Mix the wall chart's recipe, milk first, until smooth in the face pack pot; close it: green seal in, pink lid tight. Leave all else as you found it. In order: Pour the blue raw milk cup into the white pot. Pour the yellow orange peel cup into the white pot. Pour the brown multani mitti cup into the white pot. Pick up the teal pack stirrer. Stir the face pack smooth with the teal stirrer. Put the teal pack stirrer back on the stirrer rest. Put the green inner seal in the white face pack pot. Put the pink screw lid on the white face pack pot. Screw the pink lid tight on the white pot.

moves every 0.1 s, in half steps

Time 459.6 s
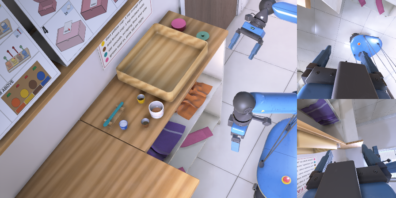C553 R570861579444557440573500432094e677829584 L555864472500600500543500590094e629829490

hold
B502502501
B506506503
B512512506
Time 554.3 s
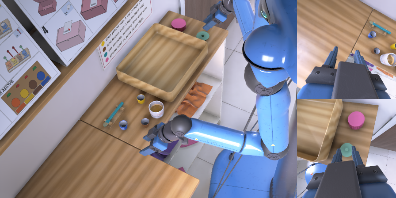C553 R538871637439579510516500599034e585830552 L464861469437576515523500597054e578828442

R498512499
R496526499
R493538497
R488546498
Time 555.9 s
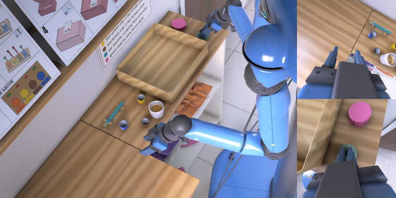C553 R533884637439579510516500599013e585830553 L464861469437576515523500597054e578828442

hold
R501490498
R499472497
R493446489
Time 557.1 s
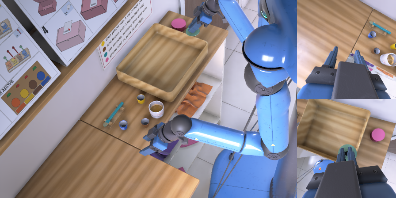C553 R518849608445583505507498600013e590829543 L464861469437576515523500597054e578828442

R448464405503488499500
R447474403503488503500
R448482401502488505500
R448490401500488506500
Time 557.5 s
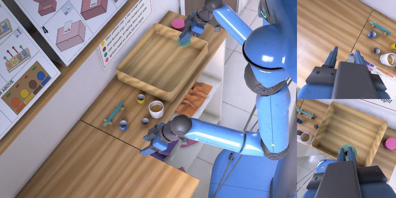C553 R506843587443582503499496600013e597828541 L464861469437576515523500597054e578828442

R446496400500488506500
R446504400499490508500
R446510400498490510500
R446516400498488510500
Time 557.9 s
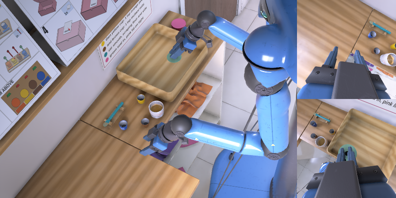C553 R495844565438579498492496600013e602828545 L464861469437576515523500597054e578828442

R446522400498488510500
R447528403496488511500
R447536403494488511500
R448540405494488511500
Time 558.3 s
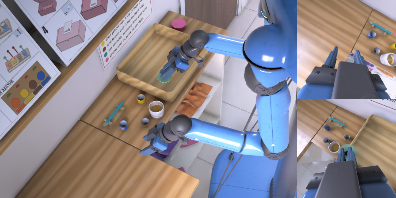C553 R483851544433574491484497599013e600828551 L464861469437576515523500597054e578828442

R448544405493486512500
R453548416494488511500
R460550429496494505500
R474544451497498501500
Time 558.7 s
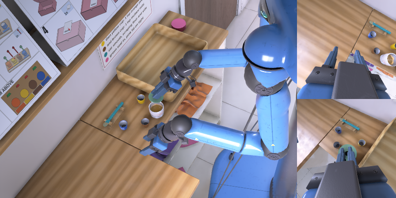C553 R474861527430570484478500598013e594829552 L464861469437576515523500597054e578828442

R488534476
R498524493
R500510500
hold
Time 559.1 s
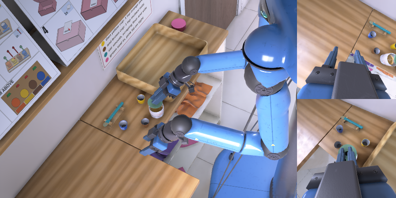C553 R473865525430570484478500597013e592829552 L464861469437576515523500597054e578828442

hold
hold
hold
R499508504
